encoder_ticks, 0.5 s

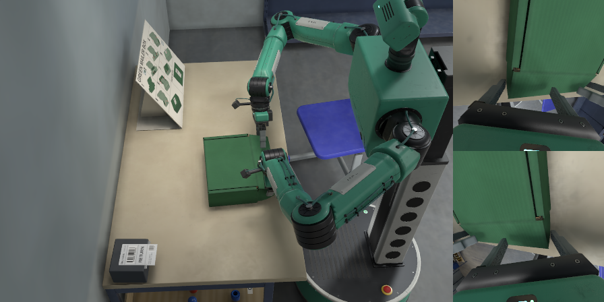R joints 68 50 -86 122 -101 65 -113, 455 -113 81, -2 39 -92, 5 -92 -39, 94. L joints 94 43 -116 124 79 -46 86, 448 88 84, 3 -38 -92, 6 -92 38, 97. Torso joints 684. Base. Camera 593 1193 1441, 0 -68 -74, -100 3 -3
2820,2611,1071,3435,904,2788,762,94,3113,2532,727,3460,2952,1519,3027,97,684,0,0,2048

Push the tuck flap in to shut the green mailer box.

2911,2383,986,3489,723,3040,1074,60,3185,2377,756,3244,3138,1361,2917,103,685,0,0,2048
